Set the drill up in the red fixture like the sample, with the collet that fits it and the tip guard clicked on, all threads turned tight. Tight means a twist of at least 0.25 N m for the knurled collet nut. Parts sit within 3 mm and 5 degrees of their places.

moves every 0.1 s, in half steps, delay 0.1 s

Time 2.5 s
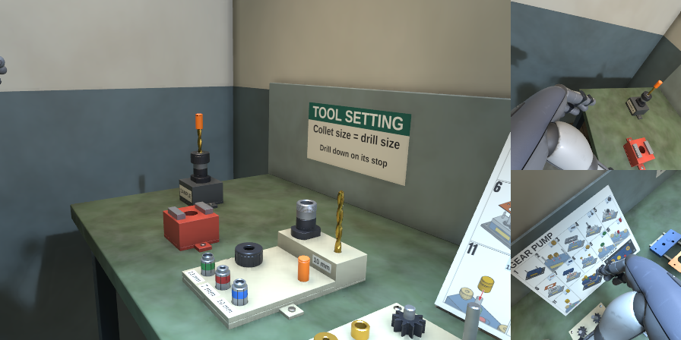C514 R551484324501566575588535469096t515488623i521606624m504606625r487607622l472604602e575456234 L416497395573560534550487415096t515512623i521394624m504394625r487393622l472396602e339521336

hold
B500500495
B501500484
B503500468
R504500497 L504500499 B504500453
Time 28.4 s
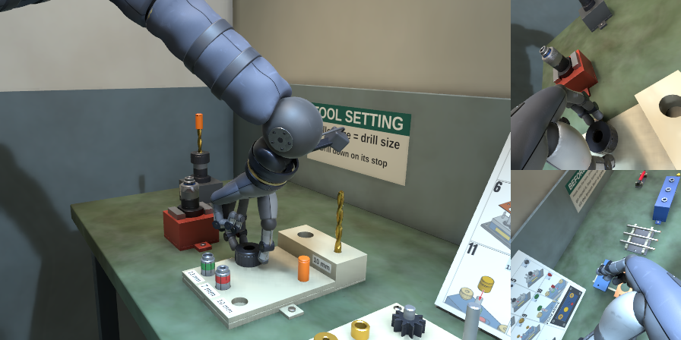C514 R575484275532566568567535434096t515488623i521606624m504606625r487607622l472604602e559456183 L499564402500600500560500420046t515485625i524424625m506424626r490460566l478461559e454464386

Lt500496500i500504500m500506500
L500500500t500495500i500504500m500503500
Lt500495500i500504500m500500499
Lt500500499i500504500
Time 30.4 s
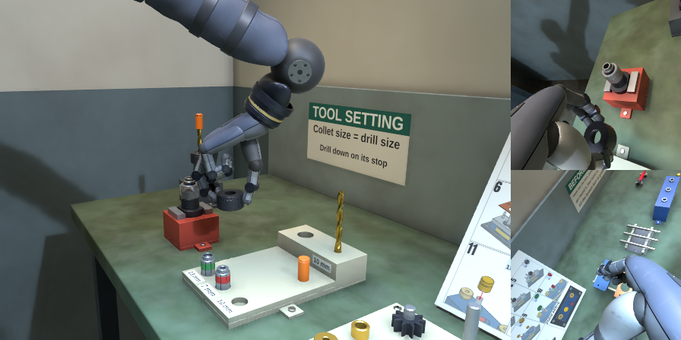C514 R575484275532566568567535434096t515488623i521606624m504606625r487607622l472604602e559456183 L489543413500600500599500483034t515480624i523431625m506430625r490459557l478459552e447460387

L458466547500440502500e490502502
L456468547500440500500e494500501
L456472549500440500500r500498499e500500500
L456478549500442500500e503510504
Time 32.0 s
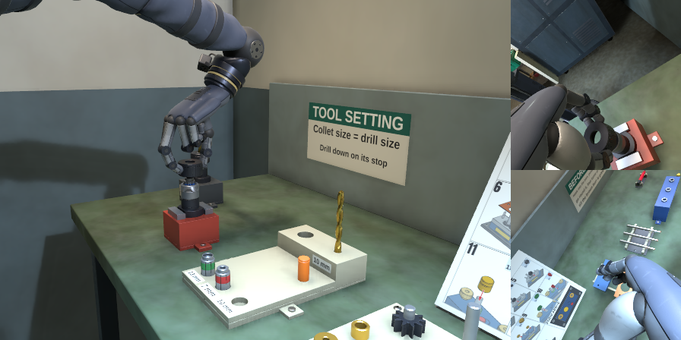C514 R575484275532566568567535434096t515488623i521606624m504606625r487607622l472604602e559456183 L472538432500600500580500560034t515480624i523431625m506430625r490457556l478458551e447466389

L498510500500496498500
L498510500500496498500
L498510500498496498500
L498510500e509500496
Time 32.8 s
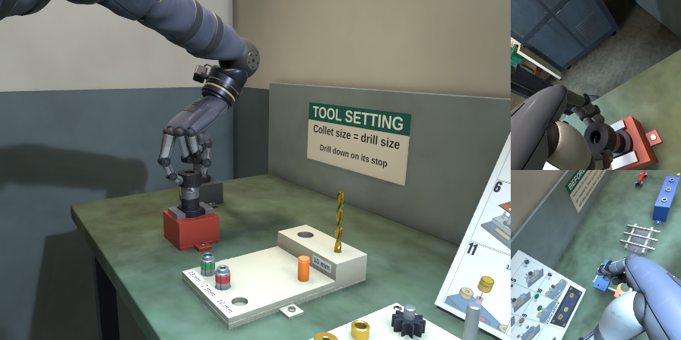C514 R575484275532566568567535434096t515488623i521606624m504606625r487607622l472604602e559456183 L472543432501600499578500563034t515480624i523431625m506430625r490457556l478458551e449467389

L500508500e519492490
Le515494493
L502502500t502483497i500507499m499510497
hold
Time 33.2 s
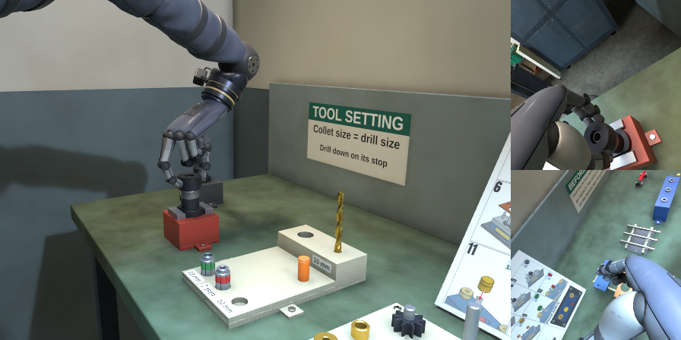C514 R574484274532566568567535434096t515488623i521606624m504606625r487607622l472604602e559456183 L472544432502600499578499563034t515480624i523431625m506430625r490457556l478458551e452466388

hold
L500502500500522500500e488494502
L500502500500548500500
L500502502500574500500
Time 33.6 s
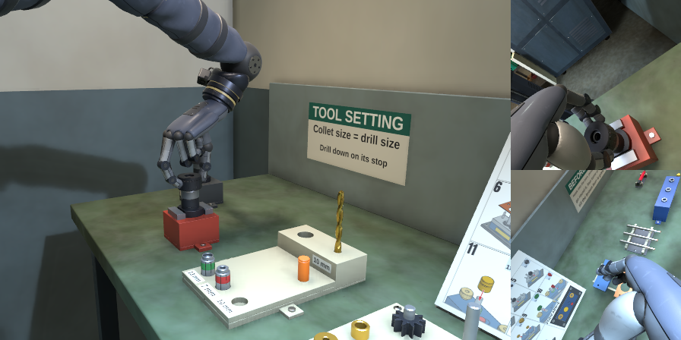C514 R575484275532566568567535434096t515488623i521606624m504606625r487607622l472604602e559456183 L472544432501600499584499554034t516480624i524431625m505430625r490457556l478458551e452465388

L500504502500596500500e468458494
L500502502500604500500e449460498
L502502502500606500500t499483496e435470502
L502502502502606500500
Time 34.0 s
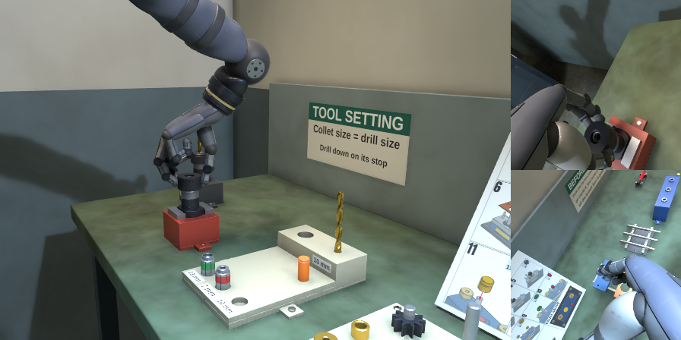C514 R575484274532566568567535434096t515488623i521606624m504606625r487607622l472604602e559456183 L472544433500600498599499486034t517480625i524431625m505431625r490457556l478458551e445457386

L502502502502606500500
L502502502500606500500
L502502500500604500500
L502502500500604500500
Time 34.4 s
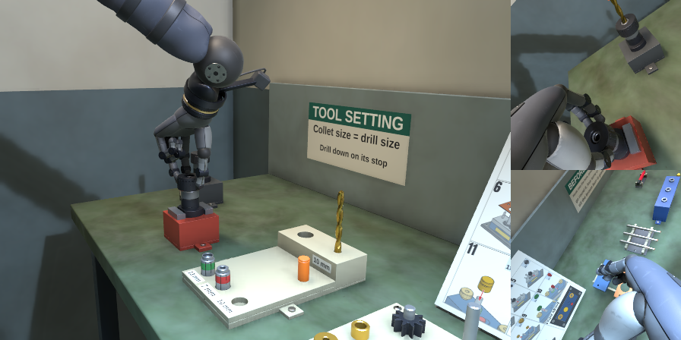C514 R575484274532566568567535434096t515488623i521606624m504606625r487607622l472604602e559456183 L473544433499600498559499419034t516480624i524432625m505431625r490457556l478458551e429451386

L500502500500606500500
L500502500502606500500e398522489
L500502500502602500500t498482496
L500502500500586500500e438514485
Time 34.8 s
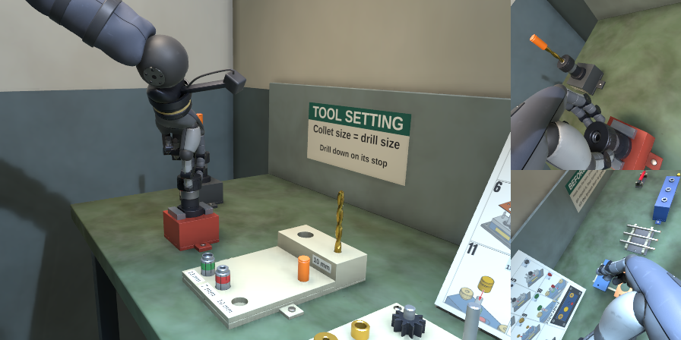C514 R574484274532566568567535435096t515488623i521606624m504606625r487607622l472604602e559456183 L473545432499600500474500403034t516480624i524432625m505431625r490457556l478458551e403454383

L500504500500570500500
L500504500500562500500
L498502500500556500500
L498502502500550500500
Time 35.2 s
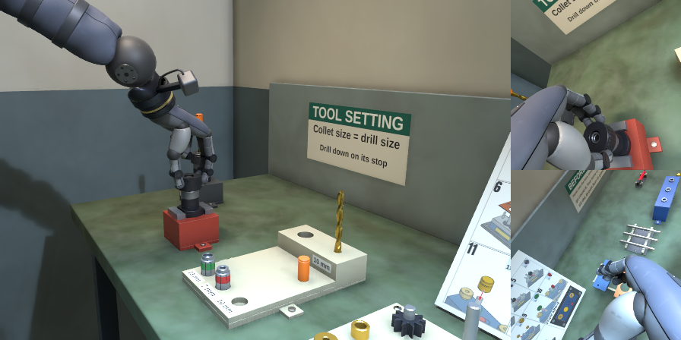C514 R574484274532566568567535434096t515488623i521606624m504606625r487607622l472604602e559456183 L473545432499600501435500424034t514480624i524432625m505430625r490457556l478458551e398454381

L499502504500546500500e452566505
L497502505500546500500e438606508
L496502503500550500500e446622506
L498502502500562500500e465642507
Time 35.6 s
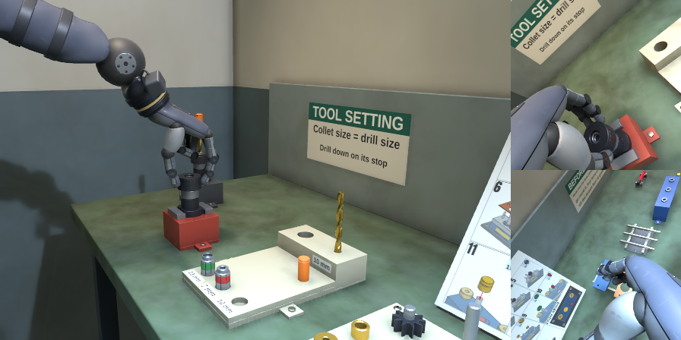C514 R574484274532566568567535435096t515488623i521606624m504606625r487607622l472604602e559456183 L473545432499600502412500452034t515480624i524432625m505430625r490457556l478458551e390466381

L500502500500574500500
L498504500498584502500
L496504503498594502500
L498504500498602502500
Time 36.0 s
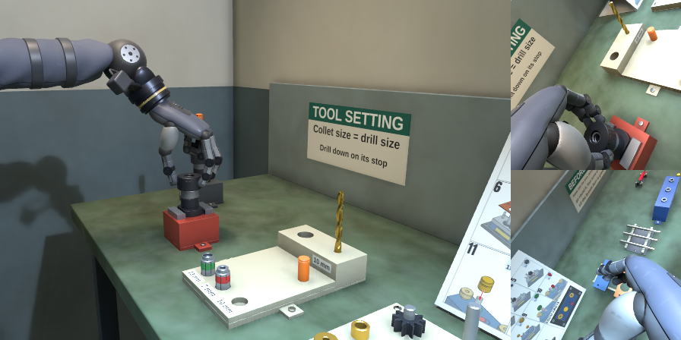C514 R574484274532566568567535435096t515488623i521606624m504606625r487607622l472604602e559456183 L473545431500600502400500507034t515480624i524432625m505431625r490457556l478458551e388497383

L498504500498606502500
L498504500498608500500
L498504500498608500500e615486529
L500504500498596502500e590458524
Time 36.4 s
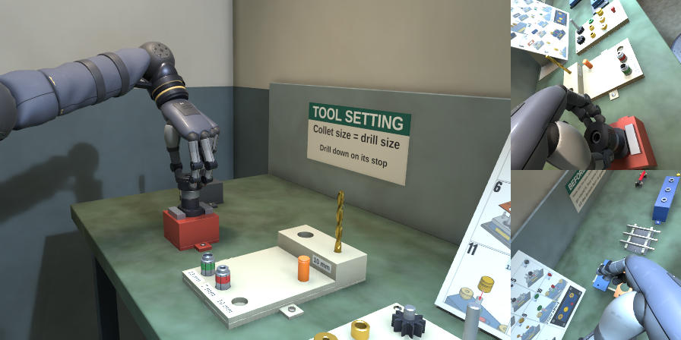C514 R574484274532566568567535434096t515488623i521606624m504606625r487607622l472604602e559456183 L473545431502600502435500576034t516480624i524432625m505431625r490457556l478458551e412511389

L500502500498572502500e558448517
L500502500498552502500e537446511
L498504500498544502500e530446509
L498504500498544500500e529448505
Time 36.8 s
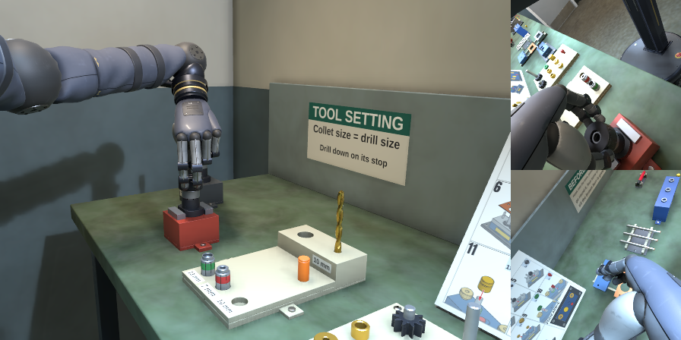C514 R574484274532566568567535434096t515488623i521606624m504606625r487607622l472604602e559456183 L473545431502600502481499598034t516480624i525432625m505431625r490457556l478458551e425501393

L500504500500546500500e531454504
Re500500500 L500504502500548500500t497483496i498507498m501509496e537456501
L500502502498552500500e539460501
Re500502500 L498502502498552502500e536466497
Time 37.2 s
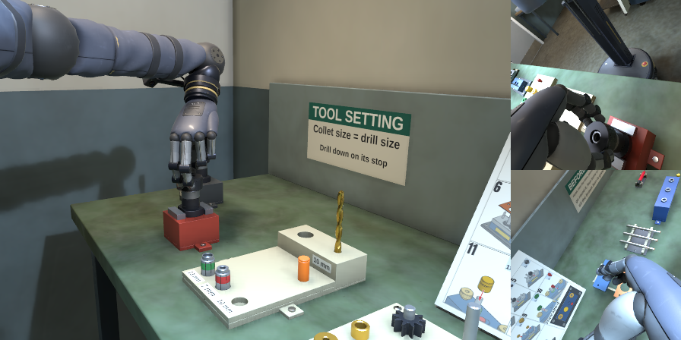C514 R574484274532566568567535434096t515488623i521606624m504606625r487607622l472604602e559456183 L472545432503600501517498599034t516480624i524431625m506431625r490457556l478458551e432490394

L500502502500554502500e530474498
L500502500500558500500e520478498
L500502500498546500500
L500502500498522500500
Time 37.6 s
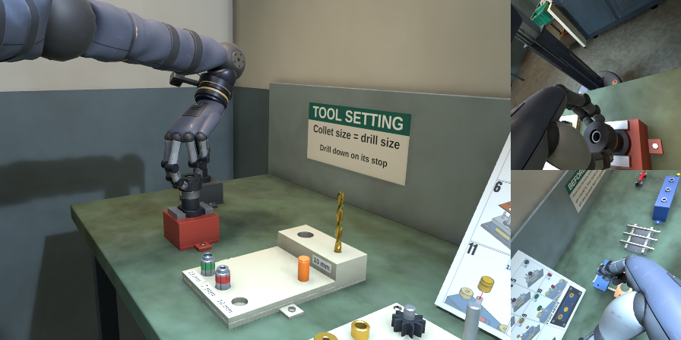C514 R574484274532566568567535434096t515488623i521606624m504606625r487607622l472604602e559456183 L472545432503600500555498584034t515480624i524431625m506430624r490457556l478458551e438484394

hold
hold
L500500500500500500500
hold
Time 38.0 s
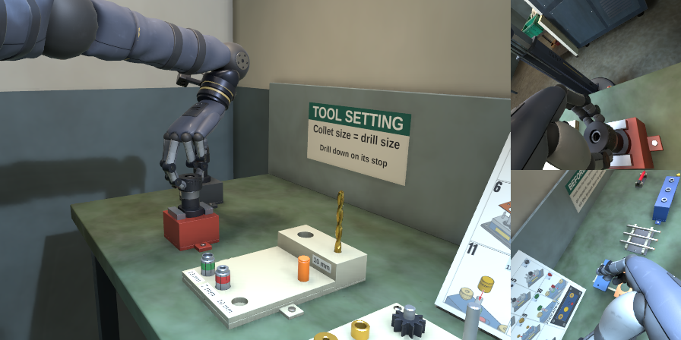C514 R574484275532566568567535434096t515488623i521606624m504606625r487607622l472604602e559456183 L472545432503600500560498580034t515480624i524431625m506430625r490457556l478458551e439483393

hold
hold
L500500498500494500500t499487498i499506499m500508498
L502502498498486502500t500495499i499502499m500503499
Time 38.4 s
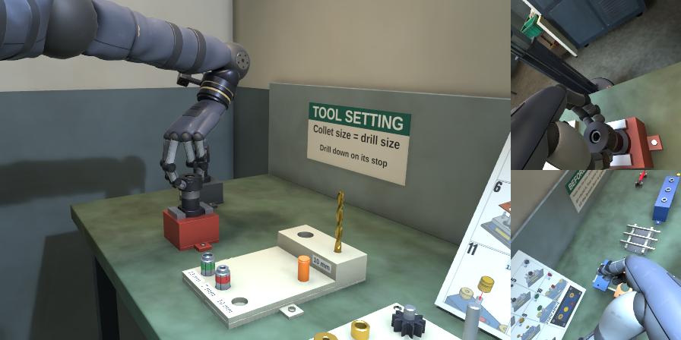C514 R574484275532566568567535434096t515488623i521606624m504606625r487607622l472604602e559456183 L472545432503600500560498580034t515480624i524431625m506430625r490457556l478458551e439483393

L502502498498464500500t500501500i500499500m500499500
L502502498500440500500t501502500i500498500m500498500
L500502498500418500500t500503500i500497500m500497500
L498502498498404500500t500504500i500497500m500497500e445504502
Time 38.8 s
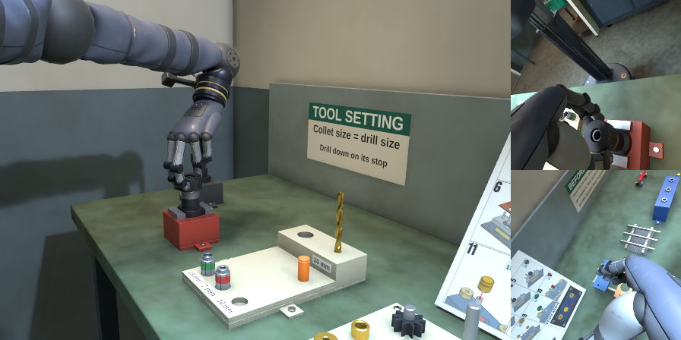C514 R575484274532566568567535434096t515488623i521606624m504606625r487607622l472604602e559456183 L473545432502600501531498595038t515481624i524428625m507427625r490457556l478458551e438485394

L498500498498398498500t500504500i500493500m500495500r500501502l500501501
L500498498500396498500i500494500r500502506l501502505
L499498496500396498500m500497500r500501505l500501504e388498491
L500500498500396498500r500501503l500501503
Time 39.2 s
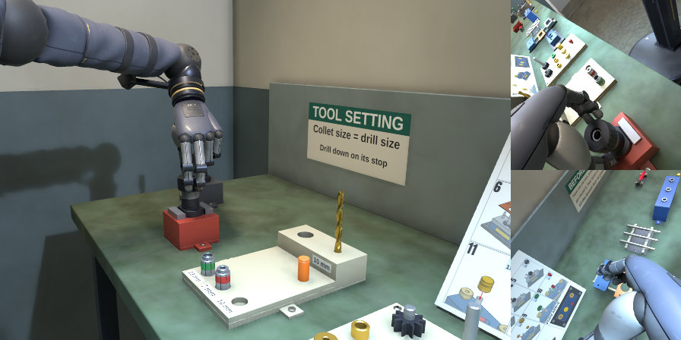C514 R575484275532566568567535434096t515488623i521606624m504606625r487607622l472604602e559456183 L473545432501600502457498590048t514485624i524422625m507422625r490459559l478460554e422486394

L500500498498396498500r500502503l501502503
L500498498500396498500r500502504l501502503
L500500500500400498500r500501503
L502500500500404498500r500500502
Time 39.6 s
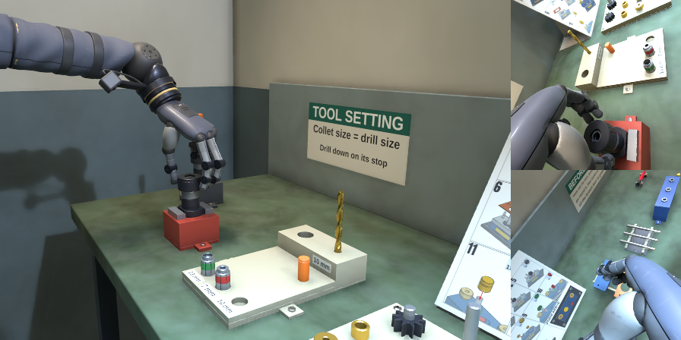C514 R574484275532566568567535434096t515488623i521606624m504606625r487607622l472604602e559456183 L473545432500600502403499525049t515486624i524421625m507421625r490461564l479462558e394487387

L502498500500412500500l500499501
L502498500500418500500r500499501
L502500502500422498500r500499501l500499501
L500500502500424498500
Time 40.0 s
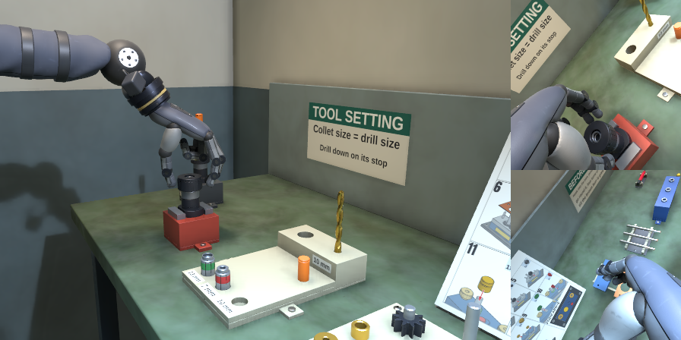C514 R575484275532566568567535434096t515488623i521606624m504606625r487607622l472604602e559456183 L473545432499600501405499469049t515486624i524421625m507421625r490460565l479461559e386489382

L500500502500422500500
L500502502500420500500
L500500502500418500500
L500500502500414500500
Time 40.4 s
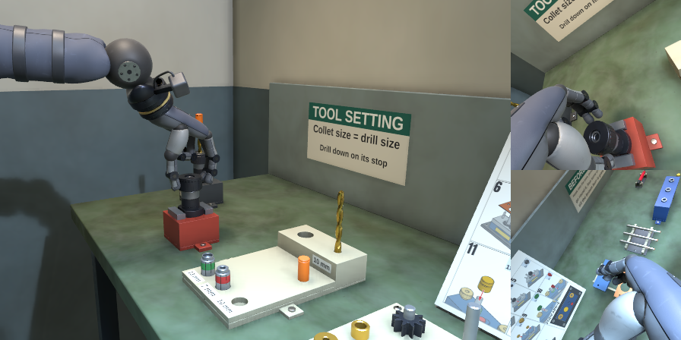C514 R574484275532566568567535434096t515488623i521606624m504606625r487607622l472604602e559456183 L473545432499600500444500417049t515486624i524421625m507421625r490460566l479461559e385489382

Re500500500 L499500504500406500500e552484529
L499500504500398500500
L499496504500394502500
L498502500498394502500
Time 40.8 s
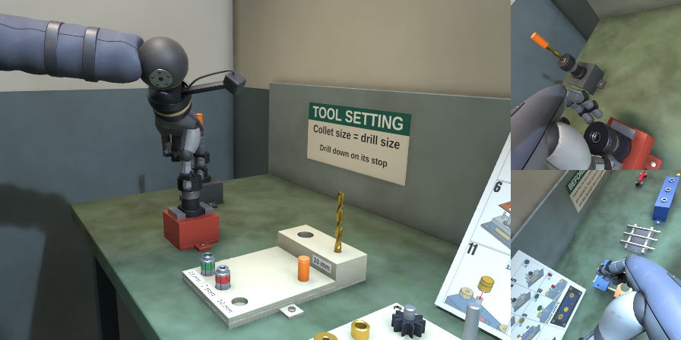C514 R574484275532566568567535434096t515488623i521606624m504606625r487607622l472604602e559456183 L473545433500600500504500400049t515486624i524421625m507421625r490460566l479461559e394486387

L498500502498396502500
L496500501498396502500e594484521
L496500499498396500500
L498498498498396500500
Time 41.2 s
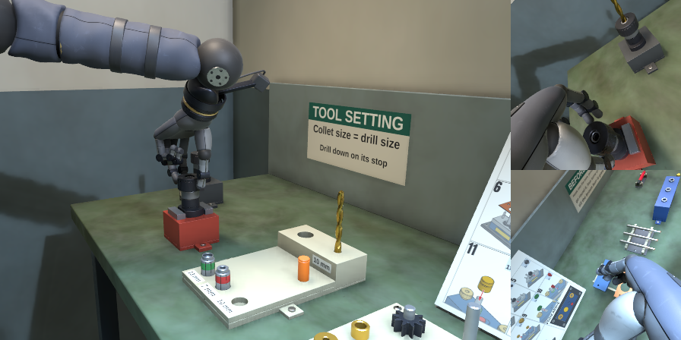C514 R575484275532566568567535434096t515488623i521606624m504606625r487607622l472604602e559456183 L473545433500600499574499432049t515486624i524421625m507421625r490460566l479461559e413483393

L498500498498396500500
L498502498498396500500e569492501
L498502498498396500500e565484498
L498496498500402502500e556482495
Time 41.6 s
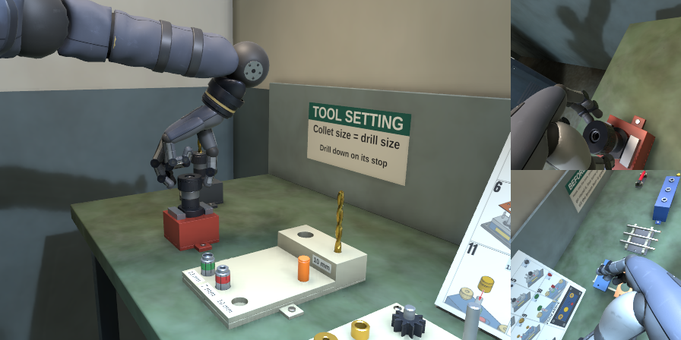C514 R575484275532566568567535434096t515488623i521606624m504606625r487607622l472604602e559456183 L472546433501600498600499504049t515486624i524421625m507421625r490460566l479461559e429483394

L498498498500432502500
L500498500500464500500
L500502498500480498500e512486498
L501504496500484500500e523464494
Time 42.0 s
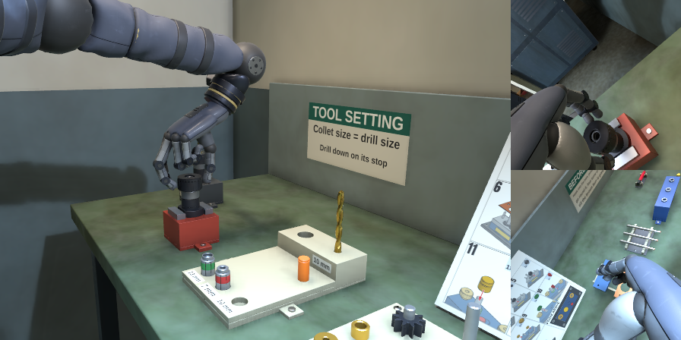C514 R575484275532566568567535434096t515488623i521606624m504606625r487607622l472604602e559456183 L472545432501600499588499547049t515486624i524421625m507421625r490460566l479461559e437482393

L500498498500482500500e533456492
L498496500500480500500e533462490
L498496502500484498500e523476492
hold
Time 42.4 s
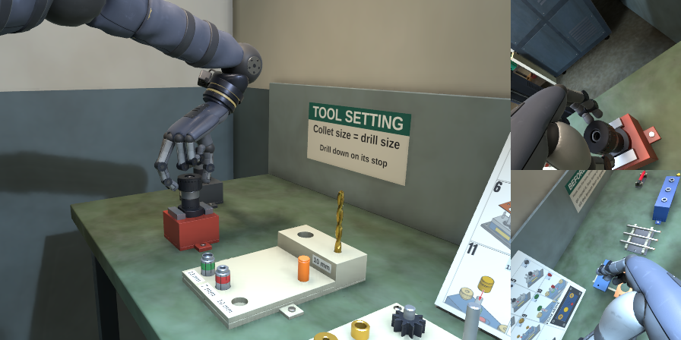C514 R575484274532566568567535434096t515488623i521606624m504606625r487607622l472604602e559456183 L472545432501600499581499559049t515486624i524421625m507421625r490460566l479461559e443473392

L498500502500498500500
hold
hold
hold
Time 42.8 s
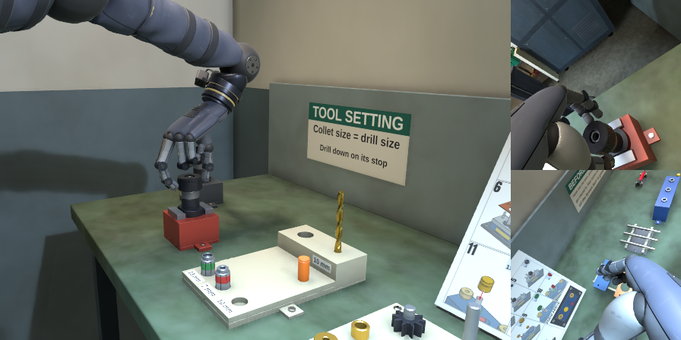C514 R575484275532566568567535434096t515488623i521606624m504606625r487607622l472604602e559456183 L472545432502600499579499561049t515486624i524421625m507421625r490460566l479461559e444472391

hold
L500500498
hold
hold
L500500500500502500500t500496500i500504500m500504500
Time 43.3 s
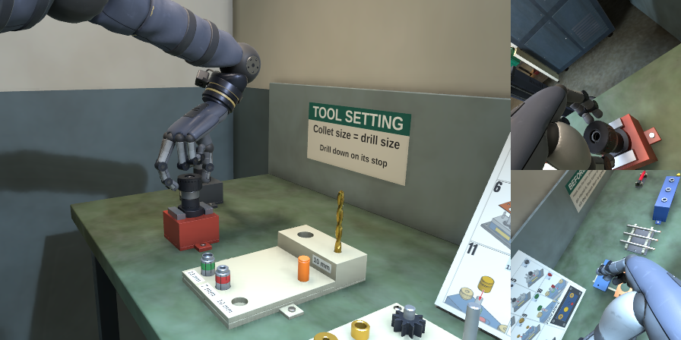C514 R575484275532566568567535434096t515488623i521606624m504606625r487607622l472604602e559456183 L472545432502600499580499561049t515486624i524421625m507421625r490460566l479461559e444472391

L500500498t500488500i500512500m500511500
L500500498500504500500t501495500i499502500m500502500
L500500498500508500500t500501500i500502500m500501500e494502503
L500500498500522500500t500499500i500501500m500501500e482504503
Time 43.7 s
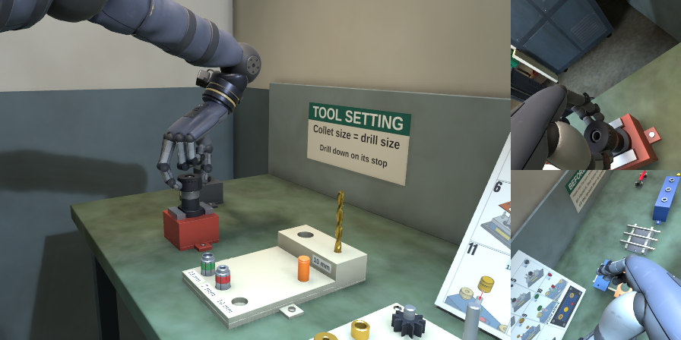C514 R575484275532566568567535434096t515488623i521606624m504606625r487607622l472604602e559456183 L472545432502600499581499558039t515481624i524427625m507427625r490460566l479461559e444472391

L498500500500538500500t500492499i500506499m500505499r500500499l500500499e479506506
L498500502500560500500t501485497i499508498m499508498r500500497l501500497e469504506
L500500500500582500500t501481496i499508498m499508498e454502507
L502500500502596500500i499507499r500500497
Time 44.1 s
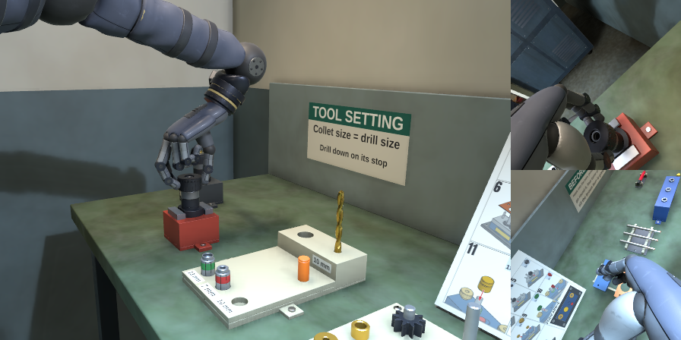C514 R575484275532566568567535434096t515488623i521606624m504606625r487607622l472604602e559456183 L472545432501600498594499534035t516480624i524430625m506429625r490460565l479461558e439473392

L502500500502602500500i499508499r500500497l500500498e438500504
L502500500500606500500l500500498e421516503
L502500502500606500500t499484497m500508498r500500497l500499498
L502500500500606500500r500500497l501499498e409526495
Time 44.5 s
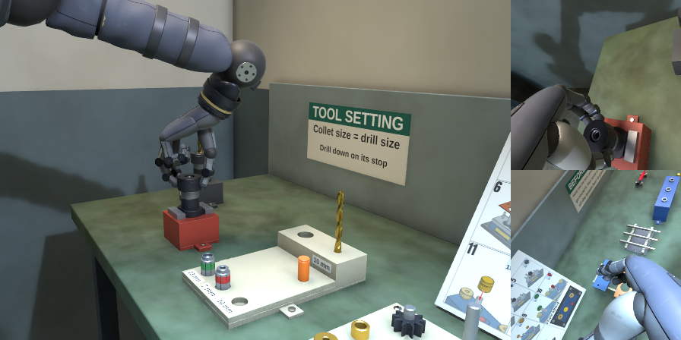C514 R575484274532566568567535434096t515488623i521606624m504606625r487607622l472604602e559456183 L473545432500600498591499460034t516479624i524430625m506429625r491460561l479461555e425474393

L502500500500606500500e398542489
L502500500502606500500r499499498l500499498
L502500500502606498500
L502500498500606500500
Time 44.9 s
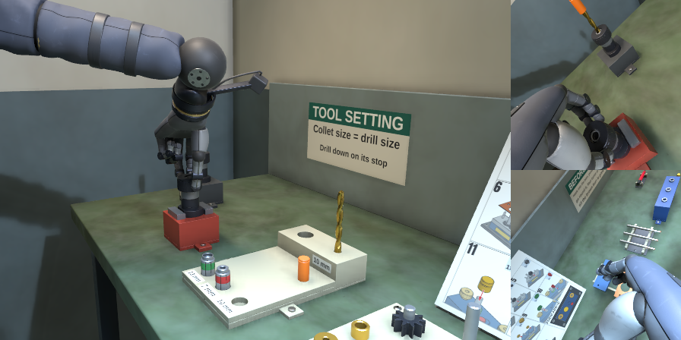C514 R575484275532566568567535434096t515488623i521606624m504606625r487607622l472604602e559456183 L473545432499600499534499406034t515480624i524431625m506430625r490460558l479460553e405481391

L502500498500604500500t500483496r500499498l500499499
L502500498500598500500
L502500498500592500500
L500500498500586498500r500498499
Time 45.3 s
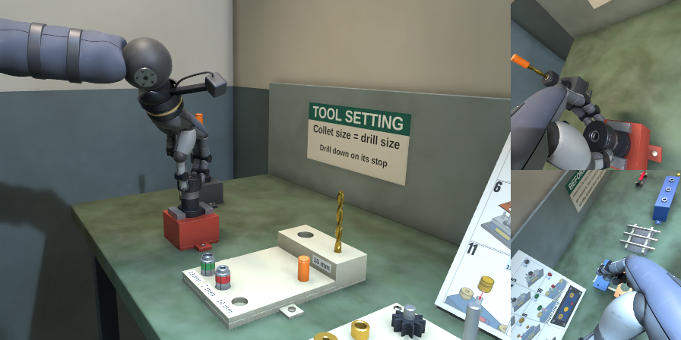C514 R574484275532566568567535434096t515488623i521606624m504606625r487607622l472604602e559456183 L473545432498600500451499413034t515480624i524431625m506430625r490458556l478458551e385489382

L500500498500580498500
L500500498502578500500
L500500500502578500500
L500500500500578500500
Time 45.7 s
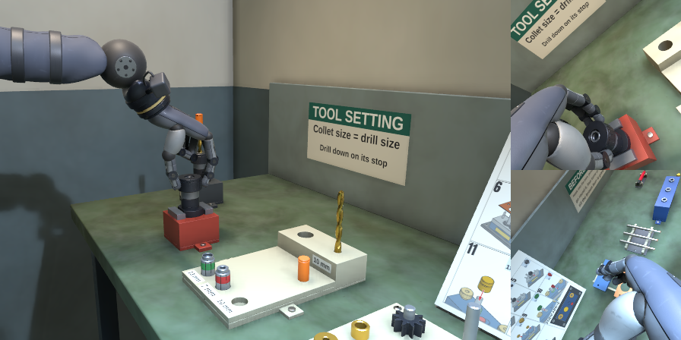C514 R574484275532566568567535434096t515488623i521606624m504606625r487607622l472604602e559456183 L473545432499600501410500456034t515480624i524431625m506430625r490457556l478458551e384490381

L500500498500580502500
L500500498500586500500
L500500498500592500500
L500500498500600500500e586476537
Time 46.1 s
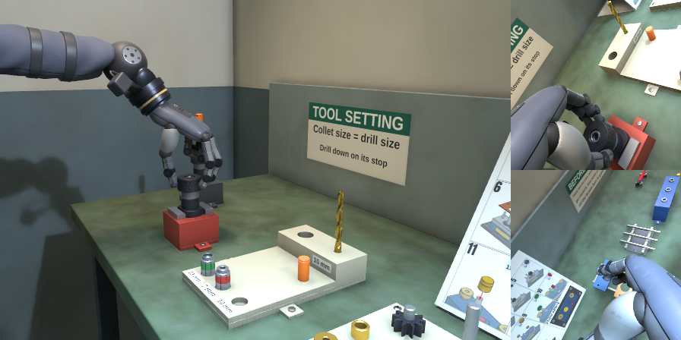C514 R574484275532566568567535434096t515488623i521606624m504606625r487607622l472604602e559456183 L473545431500600502401500516034t515480624i524431625m506430625r490457556l478458551e393487386

L500500498500606502500
L500500500500608502500
L500500498500608502500e619494526
L500500498500608502500
